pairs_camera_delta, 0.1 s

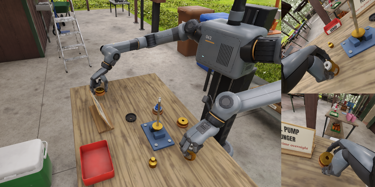R -235 -15 1013, 11 95 28, -98 16 -14, 30, tips 14 15 123, 27 80 125, 6 44 68, -13 40 60. L 195 210 673, 1 81 58, 88 -28 38, 38, tips 16 -20 123, 26 -75 125, 6 -74 124, -14 -42 56. Base. Camera 625, 1 -82 -58

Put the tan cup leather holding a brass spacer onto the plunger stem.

R: position x=+12 y=-32 z=-35 rotation rx=+0.0 ry=-0.1 rz=+0.0 grip=-15 thumb thumb_x=+7 thumb_y=+29 thumb_z=-6 index index_x=-2 index_y=-29 index_z=-8 middle middle_x=+0 middle_y=+0 middle_z=-2 ring ring_x=+0 ring_y=+0 ring_z=-2 | L: position x=+1 y=-1 z=+0 rotation rx=+0.0 ry=-0.1 rz=+0.1 grip=-15 thumb thumb_x=+2 thumb_y=-27 thumb_z=-8 index index_x=+1 index_y=+12 index_z=-3 middle middle_x=-1 middle_y=+15 middle_z=-5 ring ring_x=+0 ring_y=+0 ring_z=+0 | base forward=+0 left=+0 turn_left=+0.0
